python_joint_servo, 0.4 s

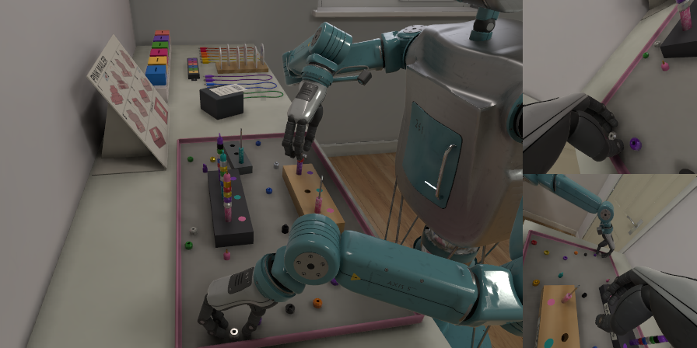R joints 87 19 -62 117 58 -91 43, 467 19 164, 0 0 -100, 73 69 1, 27, tips 15 26 124, 24 68 125, 6 68 125. L joints 65 47 -45 82 58 -64 8, 647 319 20, 0 0 -100, -96 27 0, 22, tips 15 -28 124, 24 -65 125, 7 -65 125. Torso joints 204. Base. Camera 686 693 547, -17 -83 -54, -98 18 3
right.servo_j([1.519, 0.331, -1.079, 2.040, 1.020, -1.584, 0.752])
right.gripper.move(0.027)
right.move_thumb(0.015, 0.026, 0.124)
right.move_index(0.024, 0.068, 0.125)
right.move_middle(0.006, 0.068, 0.125)
left.servo_j([1.129, 0.813, -0.789, 1.435, 1.004, -1.109, 0.147])
left.gripper.move(0.022)
left.move_thumb(0.015, -0.028, 0.124)
left.move_index(0.024, -0.065, 0.125)
left.move_middle(0.007, -0.065, 0.125)
torso.move(0.204)
base.move(0.000, 0.000, 0.000)

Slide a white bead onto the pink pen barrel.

right.servo_j([1.462, 0.583, -0.960, 1.977, 1.180, -1.468, 0.420])
left.servo_j([1.131, 0.815, -0.787, 1.426, 1.011, -1.107, 0.136])
left.gripper.move(0.021)
left.move_thumb(0.015, -0.030, 0.125)
left.move_index(0.024, -0.064, 0.125)
left.move_middle(0.007, -0.064, 0.125)
